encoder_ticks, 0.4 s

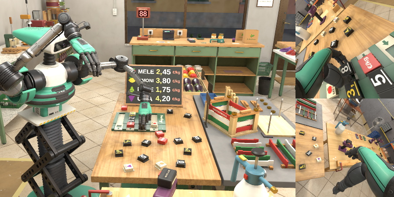R joints 123 35 -66 83 -101 106 -136, 516 -153 461, 0 0 -100, 100 0 0, 96, tips 15 -12 123, 21 106 124, 4 106 125, -13 107 122, -28 104 102. L joints 96 78 -105 105 110 -43 -41, 477 283 30, 2 0 -100, -56 83 -1, 36, tips 15 -23 124, 24 -74 125, 6 -74 125, -10 -43 56, -22 -42 51. Torso joints 249. Base. Camera 1392 -972 775, -54 77 -35, 82 58 2
3446,2452,1300,2997,895,3260,504,96,15,-12,123,21,106,124,4,106,125,-13,107,122,-28,104,102,3145,2936,856,3248,3294,1556,1585,36,15,-23,124,24,-74,125,6,-74,125,-10,-43,56,-22,-42,51,249,0,0,2048

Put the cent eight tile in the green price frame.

3446,2452,1300,2996,895,3260,504,96,15,-12,123,21,106,124,4,106,125,-13,107,122,-28,104,102,3129,3013,867,3265,3326,1534,1510,44,15,-17,124,23,-78,125,6,-78,125,-11,-44,55,-22,-42,51,249,0,0,2048
